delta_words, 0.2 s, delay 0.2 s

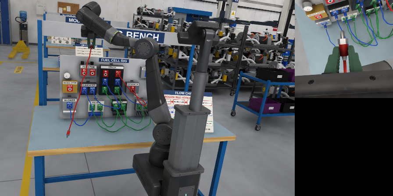R -307 187 1508, -7 88 47, 99 -1 16, 15. Base. Camera 753, 3 30 95, 99 -11 0

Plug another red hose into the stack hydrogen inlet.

R right 48 down 74 away 58 tipnear 1 ccw 3 close 15
